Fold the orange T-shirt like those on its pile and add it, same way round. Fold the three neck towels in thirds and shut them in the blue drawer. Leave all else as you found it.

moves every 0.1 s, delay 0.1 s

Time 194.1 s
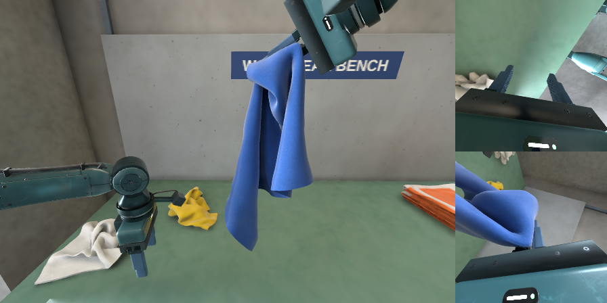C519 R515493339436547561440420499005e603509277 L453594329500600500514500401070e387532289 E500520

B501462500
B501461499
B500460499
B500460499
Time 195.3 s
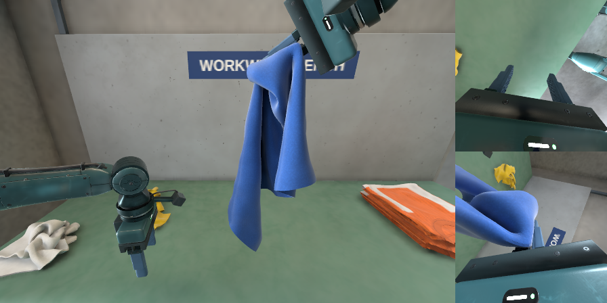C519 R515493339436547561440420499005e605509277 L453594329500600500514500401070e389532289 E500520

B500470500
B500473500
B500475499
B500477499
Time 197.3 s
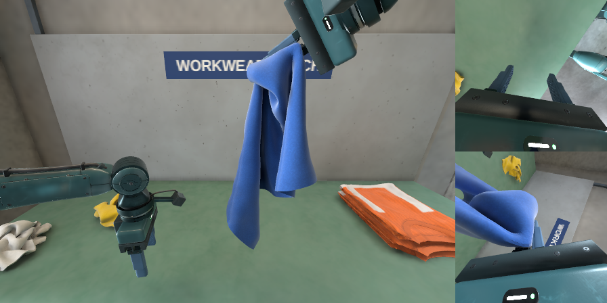C519 R515493339436547561440420499005e605509277 L453594329501600501515501401070e389532289 E500520

R499493499501500500500 L501495496502498493500
R499491499501500501500 L501493495502497490500
R498490499501499501500 L502491493503496488500
R498488499501499501500 L504490492504496486500
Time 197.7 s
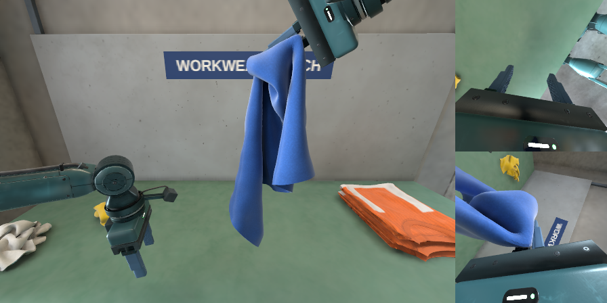C519 R514489339435546561441419498005e604507278 L453591326514599504519502402070e383534283 E500520

R498487498502500501500 L505490492504496485500
R498487498 L506490493504495486500
R498487499501500501500 L507489494504495486500
R498487499501499501500 L507490494504496485495
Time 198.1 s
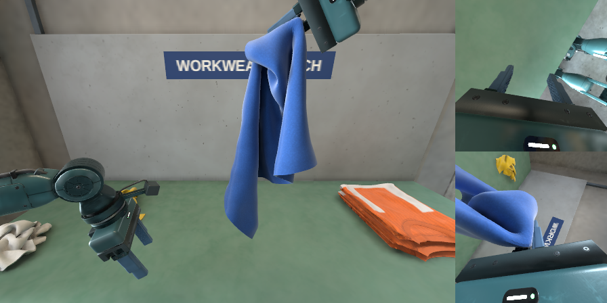C519 R513483339435544562442419497005e602505278 L456586323535593512527503404070e375538273 E500520

R498486499502499501500 L508490495504496485500
R498486499 L508490496503496485500
R499487499502500501500 L509490497503496485500
R498487499502500502500e497494497 L509491498504495485500
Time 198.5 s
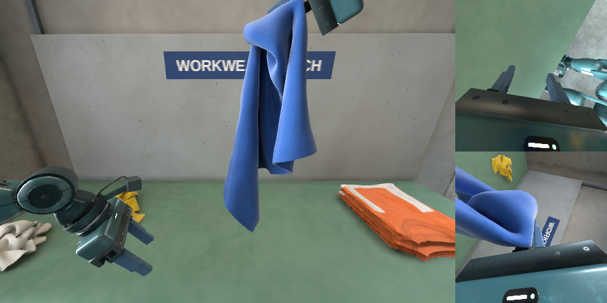C519 R513477338434542562443418495005e600503278 L459582321554582519533501406065e370541265 E500520

R498487499 L510492499505495486500
R498488499501499501500 L511491499507495487500
R499489499501499501500 L512492500508495487500
R499489499501500501500 L514492500508495487500
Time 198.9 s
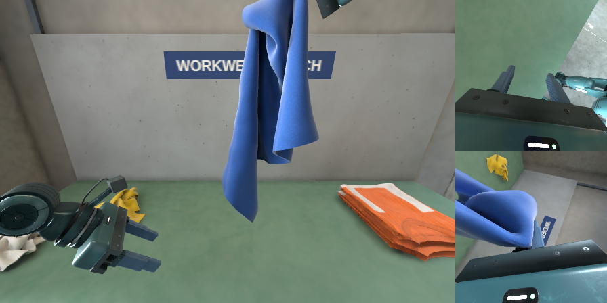C519 R512473338433540562445417494005e598501278 L463578321566569530540502408065e368544259 E500520

R498488499501500501500 L516493500507495487500
R498488499502500501500 L517492500507495487500
R499488499 L518492500508495487500
R498488499501500502500 L520493500508495487500
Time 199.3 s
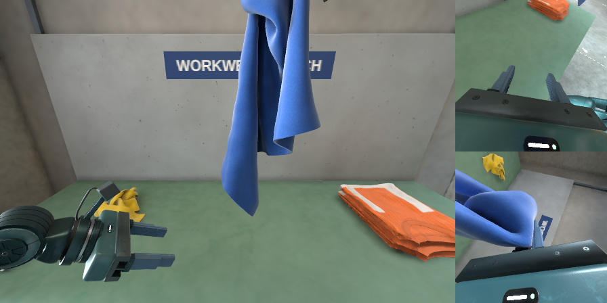C519 R511467338433538563446416492005e596499278 L471575321576549543548503412065e367546256 E500520

R498489499 L520494499507496488500
R499490500501500501500 L519494499506497489500
R499490499502499501500 L520494499506496489500
R498491499 L521494499506496489500
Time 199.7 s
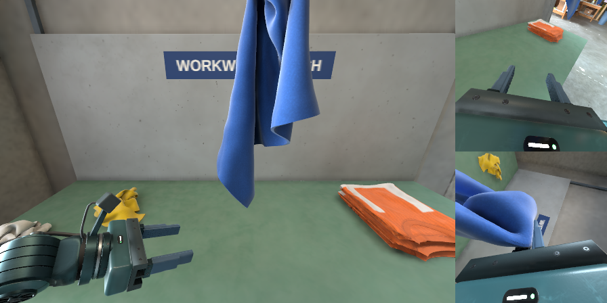C519 R510463337432536564447415491005e593498278 L480572321580531552554502416065e368551260 E500520

R498491499501500501500 L521493500506496489500
R499491499e496494496 L519493501506496489500
R499491499501500501500 L516494501506496491495e512537510
R499493500 L512496501504497493500
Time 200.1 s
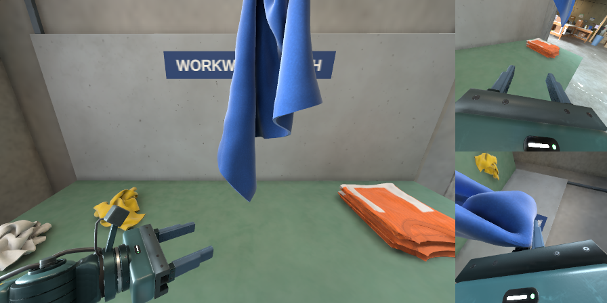C519 R510459337432535564448415491005e592496277 L488570320580515557558501418065e372561265 E500520

R499496500 L508497501503498495500
hold
L501500500
hold
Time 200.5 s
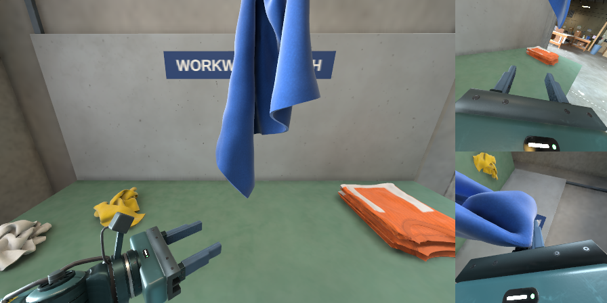C519 R510458337431535564448415490005e591495277 L491569321580509560560500420060e375570267 E500520

hold
hold
hold
hold
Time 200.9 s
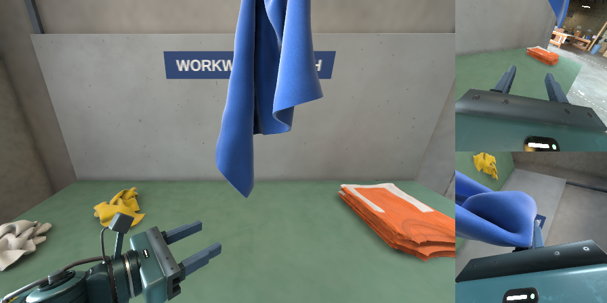C519 R510458337431534564448415490005e591495277 L491569321580509560560500420060e375570267 E500520

hold
hold
hold
hold
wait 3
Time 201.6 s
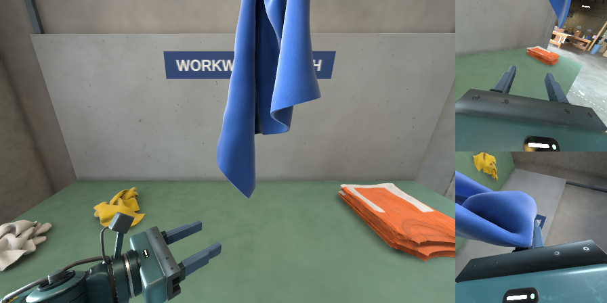C519 R510458337431534564448415490005e591495277 L491569321580509560560500420060e375570267 E500520

hold
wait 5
L501496499501501499500
L501492498502502497500
L501487497502503495500
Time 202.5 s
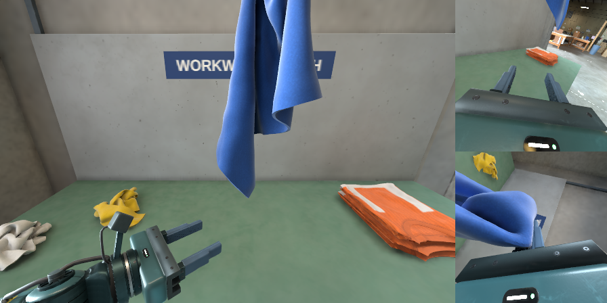C519 R510458337431534564448415490005e591495277 L491567320581506559559500419060e375571267 E500520

L503483495503504494500
L506479494505505493500
L509476495506506491500
L512475497506507490500
